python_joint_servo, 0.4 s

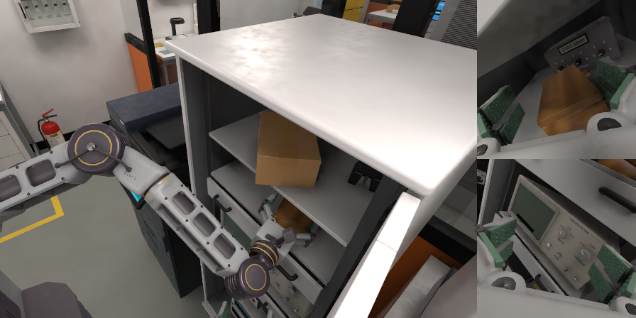R joints -22 9 -1 125 66 -34 109, 528 -147 1039, 82 56 -12, 57 -78 24, 112. L joints 112 -9 -125 80 -146 89 107, 719 -90 1258, 96 29 -3, 28 -93 -23, 112. Torso joints 473. Camera 306 -345 1808, 50 59 -64, 78 -63 3
right.servo_j([-0.385, 0.163, -0.015, 2.178, 1.158, -0.589, 1.911])
right.gripper.move(0.112)
left.servo_j([1.947, -0.163, -2.186, 1.392, -2.552, 1.558, 1.874])
left.gripper.move(0.112)
torso.move(0.473)

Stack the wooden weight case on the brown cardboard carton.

left.servo_j([1.925, -0.158, -2.165, 1.365, -2.541, 1.539, 1.894])
